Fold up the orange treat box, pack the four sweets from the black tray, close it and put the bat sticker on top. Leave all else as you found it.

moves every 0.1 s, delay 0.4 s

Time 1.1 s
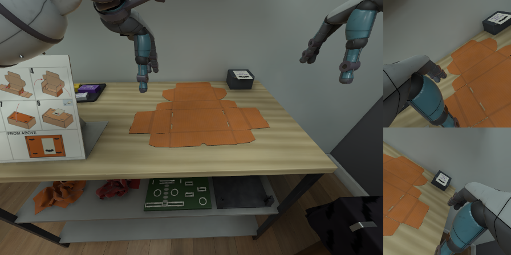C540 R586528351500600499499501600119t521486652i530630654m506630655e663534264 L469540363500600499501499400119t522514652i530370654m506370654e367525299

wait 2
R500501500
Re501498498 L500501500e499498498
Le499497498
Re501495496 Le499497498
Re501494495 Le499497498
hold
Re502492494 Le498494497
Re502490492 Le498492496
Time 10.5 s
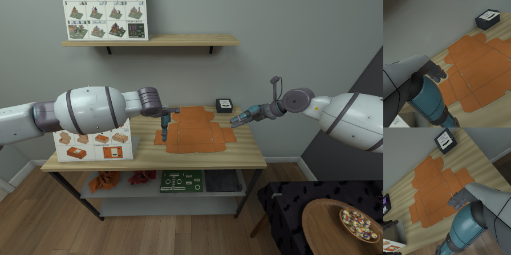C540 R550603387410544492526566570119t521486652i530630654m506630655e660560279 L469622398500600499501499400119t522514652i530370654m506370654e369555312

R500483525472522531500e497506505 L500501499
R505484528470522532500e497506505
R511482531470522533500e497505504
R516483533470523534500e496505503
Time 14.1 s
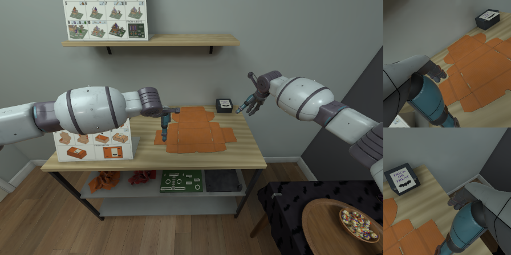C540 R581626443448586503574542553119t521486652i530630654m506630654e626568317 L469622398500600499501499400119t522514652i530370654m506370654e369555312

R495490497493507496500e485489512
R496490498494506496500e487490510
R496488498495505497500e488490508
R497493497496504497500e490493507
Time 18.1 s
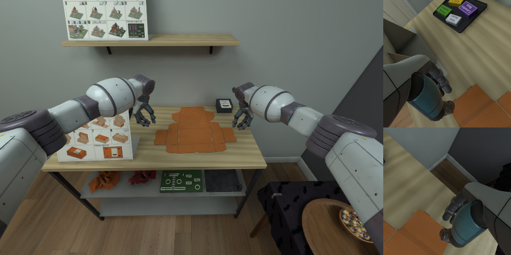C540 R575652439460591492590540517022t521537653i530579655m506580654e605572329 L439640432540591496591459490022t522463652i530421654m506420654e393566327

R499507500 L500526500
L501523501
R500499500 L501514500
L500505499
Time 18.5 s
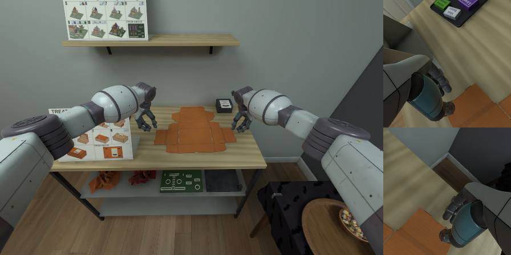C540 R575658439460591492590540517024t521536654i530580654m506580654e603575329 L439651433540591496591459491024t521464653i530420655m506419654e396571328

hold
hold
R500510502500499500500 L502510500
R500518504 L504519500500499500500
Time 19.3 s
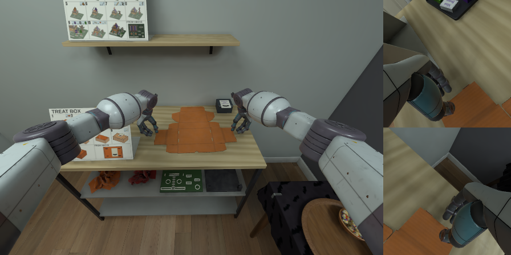C540 R575661440460591492590540518024t521536654i530580654m506580654e601576330 L439661433540591496591459491024t521464653i530420655m506419654e400576328

R499506499 L499506499
hold
hold
R498502500 L502502501i500498500
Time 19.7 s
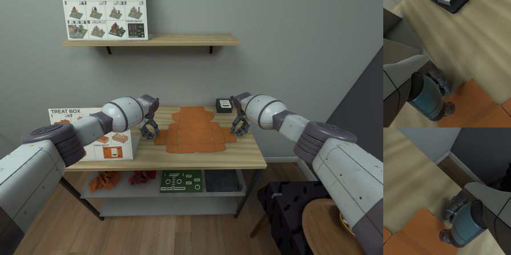C540 R575667440460591492590541518024t521536654i530580654m506580654e598579330 L441667432540591496591459492024t521464653i530420655m506419654e402578328

R495502500i500502501 L505503501i500497501
R493502500 L508502501
R492502500i500503501e498498502 L509502501i500496501
R492503500 L510503501
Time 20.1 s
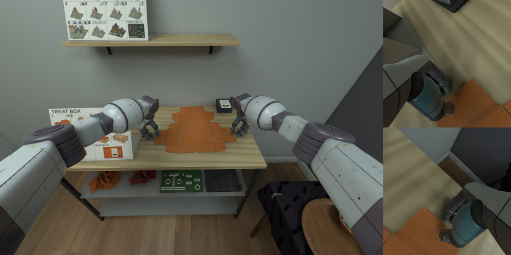C540 R575667441460592492590540518023t521536654i530579654m506580654e597579330 L440668433540591497591460492023t521464653i530422654m506420654e402579328

R492502500 L509503501
R493502500i501503501 L508502501i501497501
R495502501 L507502501m500502500
R496499501 L506499501m500504499
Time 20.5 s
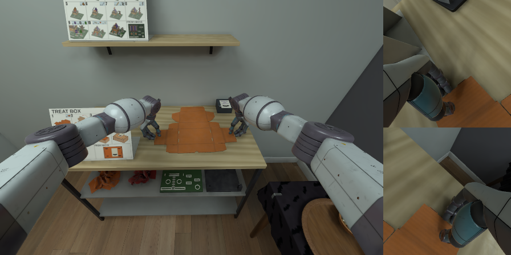C540 R572667441461592493590540517023t521536654i530579654m506580654e597579331 L443668433540592497591460492024t521464653i530421654m506420654e404579329

R497497499m500498500 L506497500
R502497488i500499500m500497499 L510497490m500506498
R508498476500500501500i500497500m500495499 L515497479500501499500i500501500m500507498
R511498468m500494498 L517498473i500502500m500509498
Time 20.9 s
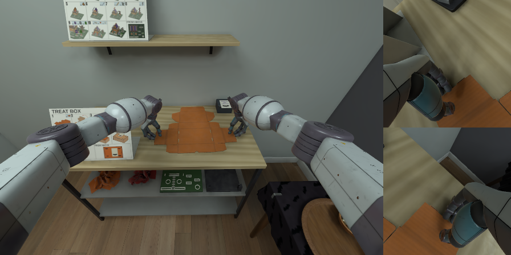C540 R572667441461592493590540517026t521536654i530582655m506582655e597579331 L444668433539592497592461492027t521464653i530418655m506416655e405579329

R512498467500501502500i500496499e537499479 L518498472500501499500e484500491
R511500468i500495499m500493498e534498479 L517500473i500503499m500510497e485500492
R510502469i500494498m500493497e531499479 L517501474499501498500m500510496e487502492
R510504469499500501500m500492497 L517503473m500511496e488505492
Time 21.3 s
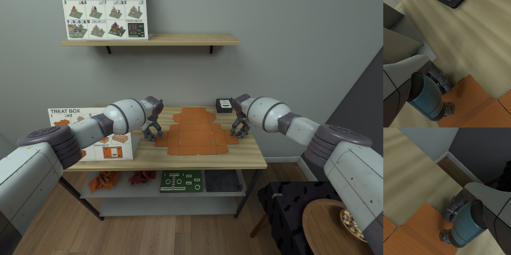C540 R574666433461592493590539517028t521536654i530584656m506584656e605579326 L447667426539592497592461491028t521464653i530417655m506415656e400579326

R510501469499501501500i500494498 L518501473499501498500i499503499m500511496e489504492
R509501468i500494498m500492497 L518500472i499503500m500512496e490503493
R508501470499500502500i500494499 L517499474500501499500
R504501480i500494499 L513500484m501512496
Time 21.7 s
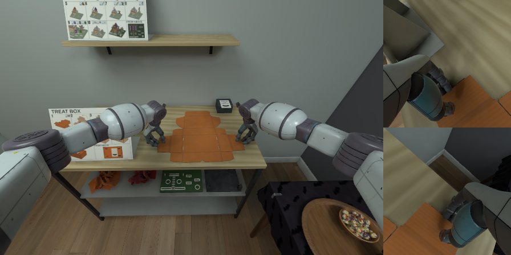C540 R581666420461592494590539516027t521536654i530583655m506583655e621579317 L453667415539592496591460491026t521464653i530419655m505416655e393580323

Ri500493499m501492498 Lm502513495
hold
Rm501492497
Li501501499m501513495
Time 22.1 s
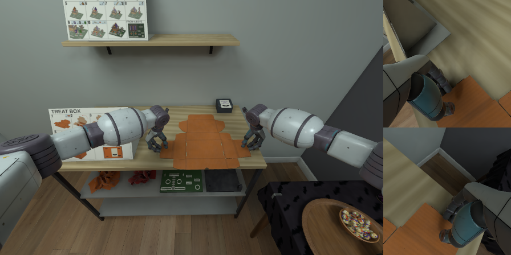C540 R586665408461592495591539515026t521536654i530582655m505582655e633578308 L458666404539592496591461489025t521464653i529420655m505417655e388581319

Ri499493498 Li501502499
hold
Rm500492497
Rm500503502
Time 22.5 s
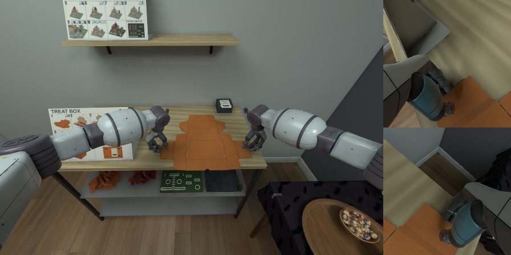C540 R587666407461592494591540515025t521536654i530581655m506581655e634578306 L458667404539592496591461489024t521464653i529420655m506419655e388581319

Ri501489497m500506502 Lm500510496
R494495500m500506502 L507494500m500510497
R493486501500500500500i501488497 L512486501500501500500i500499500m500509497
R489480501500500498500i500486497 L515481501500501501500m500509497
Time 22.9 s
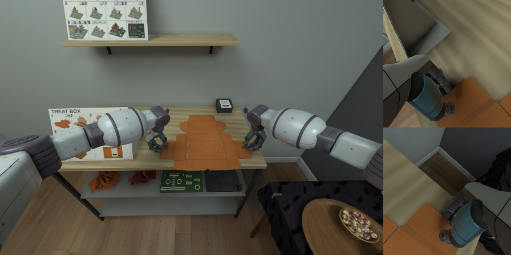C540 R586665407461592494591540514023t521536654i529584655m506573652e634578307 L458666404539592496591460489023t521464653i530421654m506421654e388581319

R485481499500499497500i500484496 L518481501500500503500
R480485499501498495500i499483496 L520484500501500505500
R477488499501499494500i499482495 L523486500501500507500i500501500
R474490499500499494500e488495514 L526489500501500507500m500505498
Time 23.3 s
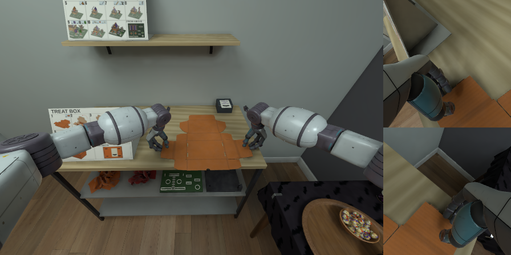C540 R586661407462592495591538514026t521536654i530585656m506580654e634577307 L460662404538592496592462489024t521464653i530420654m506420654e388580320

R474492499500498494500i500483495e487495514 L526490500500501506500i500511498m500494502e523493514
R486499499499498500500 L513496500499501500500i500515498m500491503
R506505500498499507500i500495499 L495503501499501493500i499517497
R521507501497500511500i500503501 L482507500498501489500i499515497
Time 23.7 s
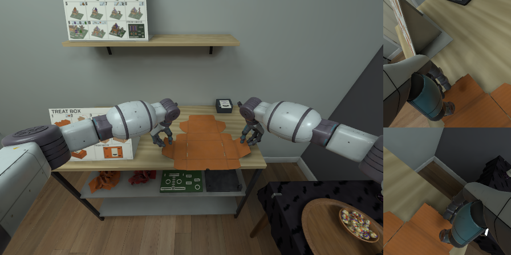C540 R580654408472596497595529514025t521536654i530581655m506580654e632574311 L466655405528596497595471489024t521464653i530410656m506429651e394577325

R524505500497500511500i500509503 L480504500498501488500i500513497
R521503503498500509500i500511504 L481500504499501490500
R519498508i500510503 L481497508500500494500i500496501
R513495516500500502500i500508502 L486495515i500492501e497493500
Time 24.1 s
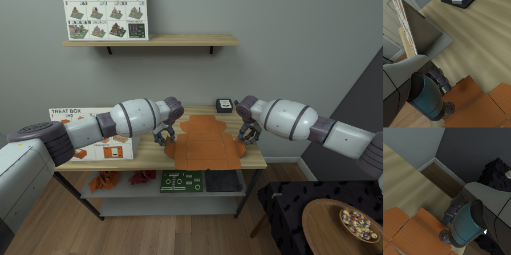C540 R579652407470595496594530515016t521536654i530564649m506580654e631573312 L467654405529596497595471489024t521464653i530418655m506421654e397576326

R506496523 L492496522i500492501e508492507
R499497533 L500496532i500496501e521494514
R493497540i500501501 L506497541e532495519
R484499539 L514498541500500500500
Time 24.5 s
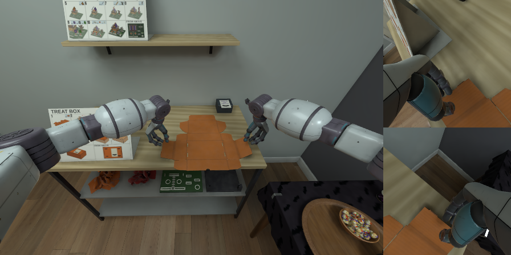C540 R587652410460592494590540514022t521536654i530577653m506580654e635573308 L459653407540592496591460489021t521464653i530426653m506420654e387577321

R477500534e463498527 L521500535
R470504525e465500523 L529504526
R465507517e467503518 L535507518
R471516509e474508512 L530516510
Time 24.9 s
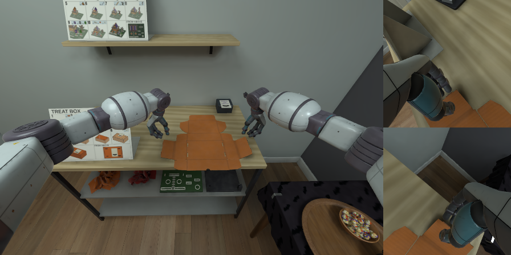C540 R585650424459591493590541514024t521536654i530580655m506580654e626573316 L460651421541591495591459489024t521464653i530420655m506420654e396574326

R483524504e483511506 L517524505
R494522501e491510501 L506521502
L502509501
hold
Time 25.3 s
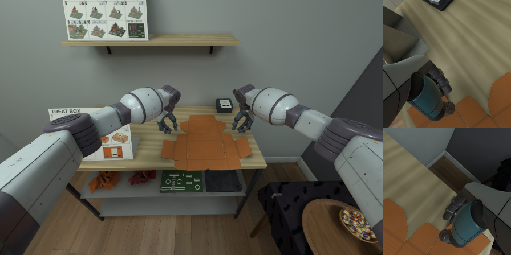C540 R572653434459591493590541514024t521536654i530580655m506580654e610573326 L473654432541591494590459489024t521464653i530420655m506420654e414574334

R500501498
hold
hold
hold
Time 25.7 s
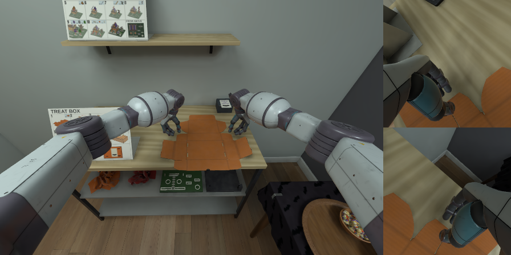C540 R570659435460591494590541514024t521536654i530580655m506580654e605576327 L475659433540591495591459489024t521464653i530420655m506420654e421577334

R500501501 L500500501
hold
hold
hold
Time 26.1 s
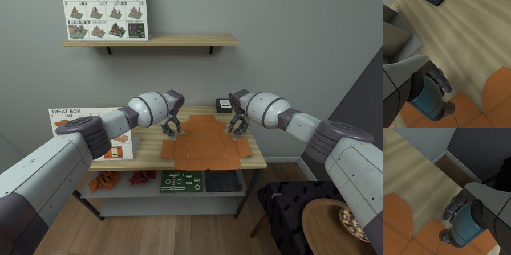C540 R570659435460591494590541514024t521536654i530580655m506580654e605576328 L475660433540591495591459489024t521464653i530420655m506420654e421577335

hold
R502510498 L502510498
R503518497 L503518496
R502519496 L503519496
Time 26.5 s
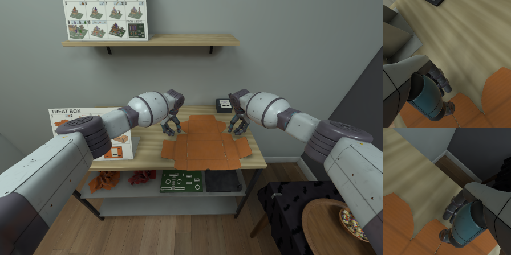C540 R570659436460591494590541514024t521536654i530580655m506580654e605576328 L475660433540591495591459489024t521464653i530420655m506420654e421577335

R500511499 L502512499
R500507501 L500508500
R500510499 L499509499
R500507499 L499506500
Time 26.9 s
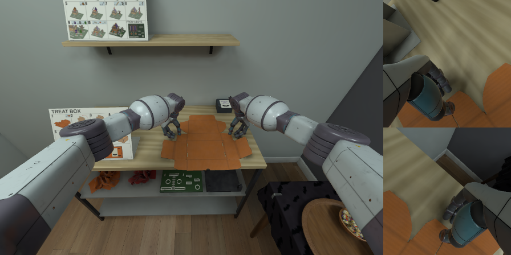C540 R570665434460591493590541514024t521536654i530580655m506580654e604578328 L476665432540591495591459489024t521464653i530420655m506420654e422579334

hold
Ri500503500 Li500497501
Li500496501m500499501
Ri500505501 L501503500i500495501m500498501
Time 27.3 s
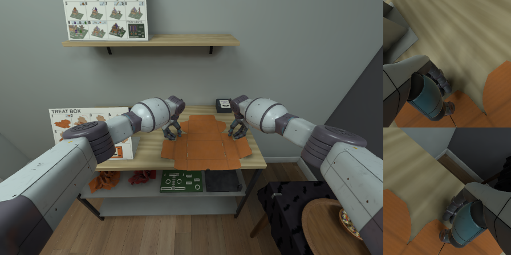C540 R571667435460591494590540514023t521536654i530578654m506580654e603580328 L476668432540591495591459489022t521464653i530422654m506420654e423581334

R496502500m500502501 L503502500
R494501500i500506502 L505502500i500494501
R492501500 L508502500
R491502500 L510502501i500495502m499498501
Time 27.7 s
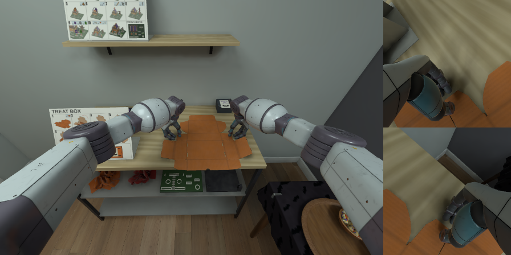C540 R571668435460592494590540514022t521536654i530577653m506579654e603580328 L476668432540591496591460489022t521464653i530423654m506421654e424581334

R490503500i500504501 L510503501
R490503501m500499500 L509503501
R493502501 L507503501i501496501m500501500
L505503501
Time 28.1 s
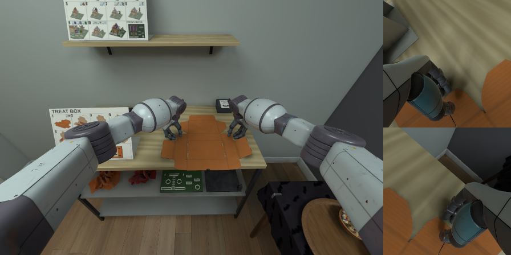C540 R569667435460592494591540514025t521536654i530580654m506581655e603580328 L478668432540592496591460489024t521464653i530420654m506420655e424581335

R496500501 L504501501i501498500m501502499
R496496501i500501501 L505496501i501499500
R494487501m500497499e504491501 L507488501m501503498e498491503
R492479501i500498500m500495498 L508479501i500501500m500505498
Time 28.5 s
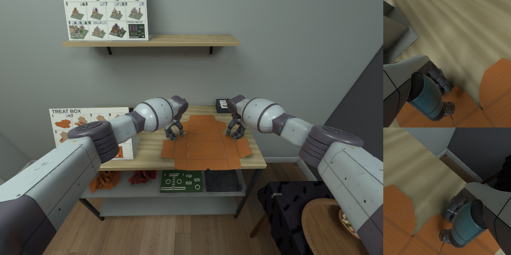C540 R567667435461592494591540514026t521536654i530582655m506582655e602581329 L480667432540592496591460489026t521464653i530418655m505418655e426581335

R488475500m500493497 L512475500i500503499m500507497
R484478498i500495499m500492497 L516478499i499504499m500508497
R480483498i500494498 L520483499i499505499m500509497
R478486500499499502500i500491498m500500501 L522486500499501498500i499507499m500504499
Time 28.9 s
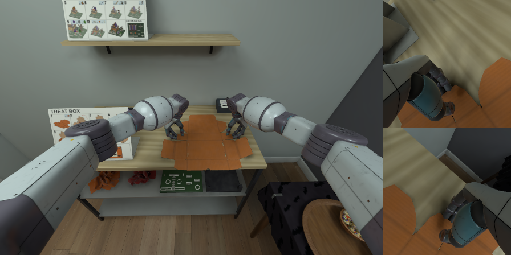C540 R566663433461592494591540514029t521536654i530585656m506585656e603579327 L481664431540592495591460490029t521464653i531415655m506415656e425580334

R474490500499499504500i500490497m500502501 L525489500499501496500i500509499m500498501
R472495500499499506500i500490498 L528494500499500495500i500510499
R472502500498499508500e492502504 L529502500498500492500i500507499
R475506500497499510500m500501500 L527507501498501490500m500499501
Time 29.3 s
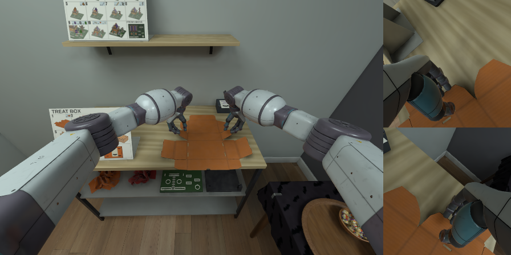C540 R562654435461592495591540514027t521535654i530587656m506578653e604575330 L485655433540592496591460489026t521464653i530413655m506422653e427575337

R479513501497500512500i500505502 L521514502498501487500i500495501
R482520500497500515500i501508502 L517521502498500485500i500491502e502514496
R484524500497500515500i501512503 L515525501498500485500i500488504
R485525500498500513500i501513503 L515524502498500486500i500488504
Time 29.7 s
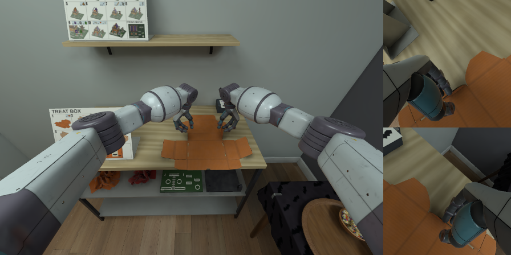C540 R549650434453588493587547514020t521535654i530571652m506580654e601574331 L497651432547588495588453489019t521464653i530430652m506420654e432575338

R485521501499500510500i500508502 L515521502499500490500i500493502
R489519500499500506500 L511518500499500494500i500495501
R497502499500500500500 L503502498500499500500
R507480499501500495500i500501501 L493481499501500506500i500498500
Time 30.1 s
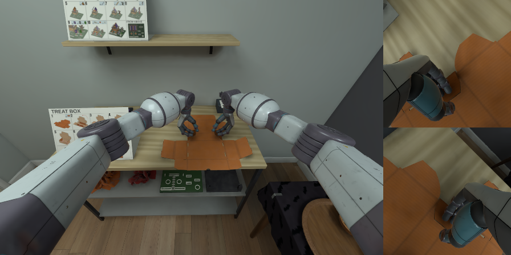C540 R541658433437577489576564512023t521536654i530578654m506580654e597580330 L506659432564577492576436491023t521464653i530422655m506420655e433580336

R513468498502498491500 L487469498502503509500
R515466495502495490500i499498500e515477501 L486466495502505510500i500501499e484478505
R516466494501492490500i499497499e516476501 L484465493501507510500i500503499e484477505
R516467495501491490500i500497499e514478501 L485466493501509510500e486478505
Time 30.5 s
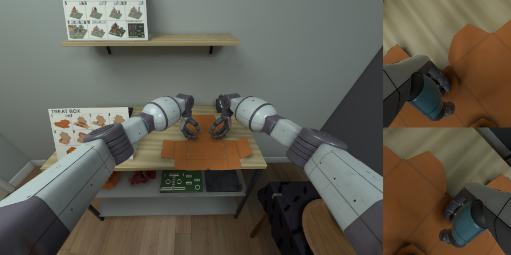C540 R538660434433573489572568512026t521536654i530584655m506580654e594584329 L509661432568573492573432491025t521464653i530416656m506420655e436584335

R510480496501494493500i500498499 L490480496500506507500
Li500501500
R501502500 L499502500
hold
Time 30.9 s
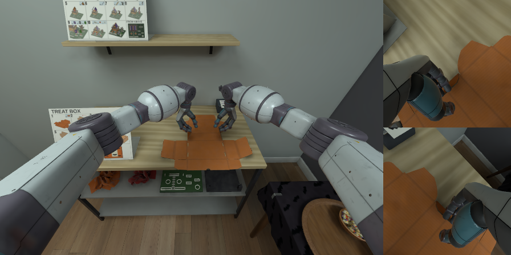C540 R545645432445583487580556521025t521536654i529582655m506580654e602575330 L502646431555583490581444483025t521464653i530418655m506420655e429575337

R500499501
hold
R499502498
R499502498 L500502498
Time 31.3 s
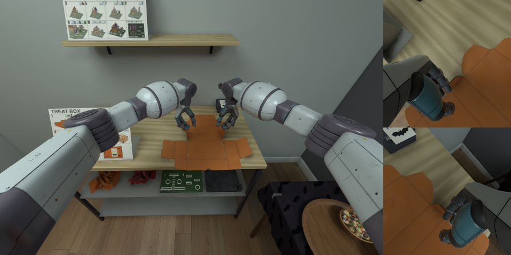C540 R547642431449585485582553524024t521536654i530580655m506580654e604572329 L500643429551585487583447480024t521464653i530419655m506420655e427572337

hold
hold
hold
hold
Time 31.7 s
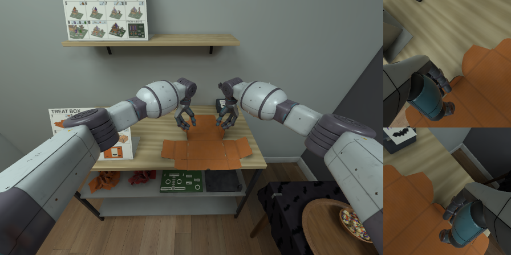C540 R547642431449585485582553524024t521536654i530580655m506580654e604572330 L500643429551585487582447480024t521464653i530420655m506420655e427572338

R493501496509491501500t500498499i500502500m500502500 L502499481507512508500t500503500i500498500m500497500
R486501493517481502500t500495499i500505500m500506500 L503498462513523516500t500507500i500494500m500493500
R484500489521477503500t500491500i500509500m500509500 L504497451516528520500t500510500i500491500m500491500e466489494
R483498488522476504500t500489500i500510500m500510500 L504496451516529520500t500511500i500489500m500490500e473485496
R483500489523476504500t500488500i500511500m500511500 L505498451515529520500m500493500e478485496
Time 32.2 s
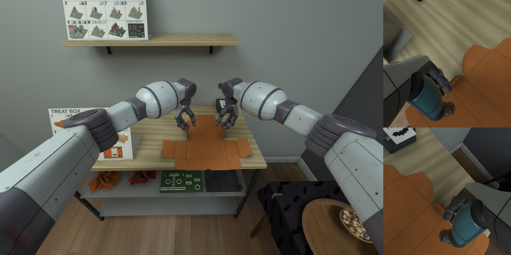C540 R547642431449585485582553524024t521536654i530580655m506580654e604572330 L500643429551585487582447480024t521464653i530420655m506420655e427572337

R483504490522476504500t500490500i500509500m500509500 L505501451515528520500i500496500e484487498
R483503491522476504500i500506500m500506500 L507502452517527519500e489488499
R483501492523477504500 L510503453518526517500e495491500
R483501491523476504500 L515506453520524514500e503497502
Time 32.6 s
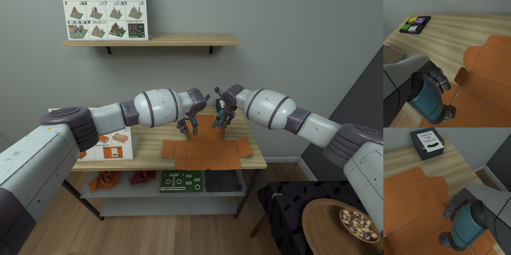C540 R540642428450586494566543562041t521528653i530589655m506589654e617576321 L500642411522597495577479439042t521473653i530411655m506411655e413568335

R484502490522476504500 L521508454523523511500e510503503
R486506491520479504500 L524511456524522509500e517508504
R488511494517483504500 L524513459524520507500e523511505
R491523496511488503500 L520520467520516504500e524516504
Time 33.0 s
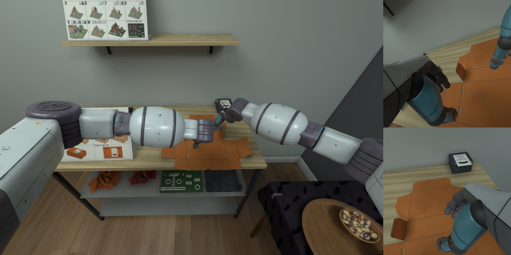C540 R533642424447585504537519591059t521518653i530598655m506598654e628580311 L502642391496598518546518413050t521477653i530407655m506407655e407563334

R496533498505494502500 L514528478514512503500e516529498
R498538500502498501500 L508536489507506502500e500547486
R499539500 L502541496e492552481
R499524500 L499527500e494531487
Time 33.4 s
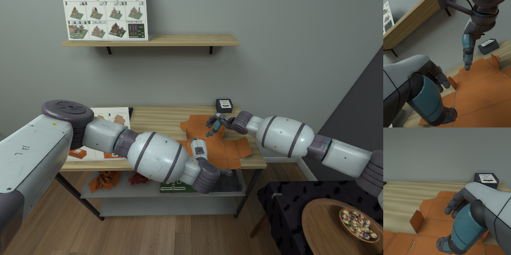C540 R526644421441580511507491599060t521518653i530598655m506598654e632584305 L511645373495584553512554416050t521477653i530407655m506407655e414565336

L500510500
L501500501
hold
hold
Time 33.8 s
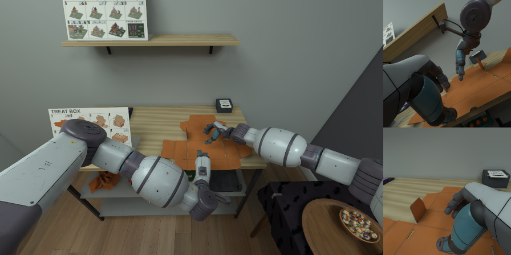C540 R525659420440579511501486599060t521518653i530598655m506598654e629591304 L515659366498577564501564423050t521477653i530407655m506407655e416582331

hold
R500500501 L499500502
R500500501 L499500502
hold
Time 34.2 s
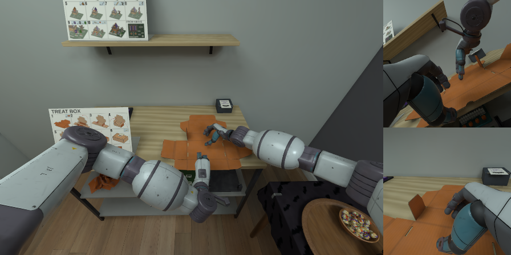C540 R525662421440579512501486599060t521518653i530598655m506598654e628592304 L515662367499577564502564423050t521477653i530407655m506407655e415585331

hold
R500500500
hold
R500503501 L500505502
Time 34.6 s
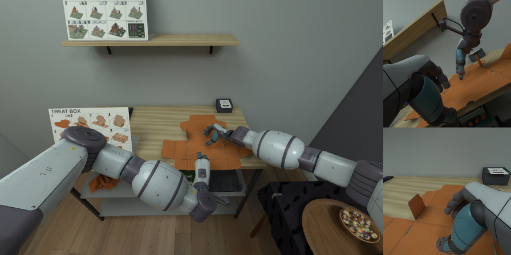C540 R525662421440579512501486599060t521518653i530598655m506598654e629592304 L515662367499577564502564423050t521477653i530407655m506407655e415585330

R501511503 L500516506
R501516504 L500524509e506510498
R501514503 L501523511e506508499
R501509501 L501515513e504504499
R501510500 L500508514e502501500
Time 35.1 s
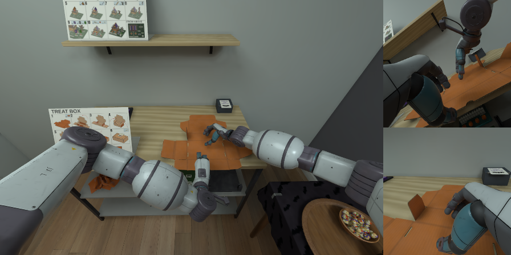C540 R525662421440579512501486599060t521518653i530598655m506598654e628592304 L515663368499577564502564423050t521477653i530407655m506407655e415585330

R500511500 L499502514e500498501
L499499514e499496502
R498510500t495500500 L499494512501500500500
L500487506503500500500
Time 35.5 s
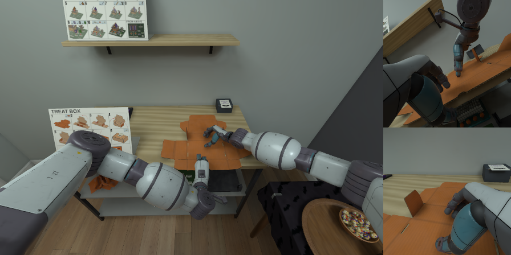C540 R525667422439579511501486599060t523517653i530598655m506598654e626594305 L515671372499577564502564424050t521477653i530407655m506407655e418589329

Rt494499500 L500480504504500500500
Rt493499500 L500473507504500500500e497486506
L500471513t500498500e496480507
Rt492499500m499499501 L500472520t500495500e494478506
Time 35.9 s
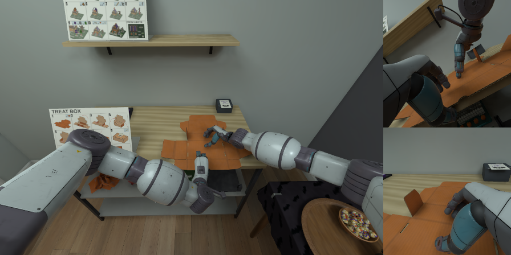C540 R526667423439579511501487599060t525518653i530598655m506599654e626593306 L515670378498576565502565424051t521478653i530407655m506407655e418587330

Rt491499500 L500475525498500500500t501493500e494478505
Rt491498500m499498501 L500482530496500500500t501491500e494480505
Rt490498500 L499489535496500500500t502489500e496484504
Rm500498500 L499497536496500500500t502488499e498488503
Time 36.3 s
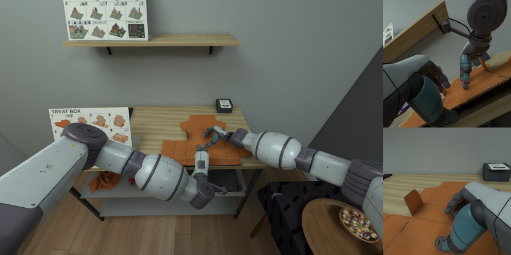C540 R526667422439579511501487599059t525519653i530598655m506599654e626593306 L515660381498573568501568427056t521483653i530407655m506407655e416583332

Rt490497500 L499503537496500499500t502489499e501492503
L499511535496500499500t502489499e503498502
Rt489496500 L499513528497500500500e504501501
Rt489495500 L499508516t502492499
